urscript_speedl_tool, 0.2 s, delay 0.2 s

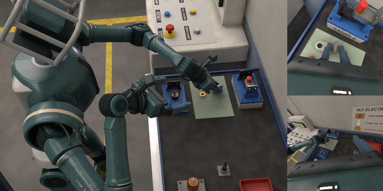R 34 819 715, 76 40 51, 55 1 -83, 110. L 222 1131 1007, 61 77 18, 29 -1 -96, 28. Base. Camera 1173, -5 75 65, 100 7 0

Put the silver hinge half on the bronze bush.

speedl(in_tool([0.000, 0.000, 0.000, 0.00, 0.00, 0.00]), a=5) # right
rq_move(0) # right
speedl(in_tool([0.000, 0.000, 0.000, 0.00, 0.00, 0.00]), a=5) # left
rq_move(255) # left
set_base([0.000, 0.000, 0.00])
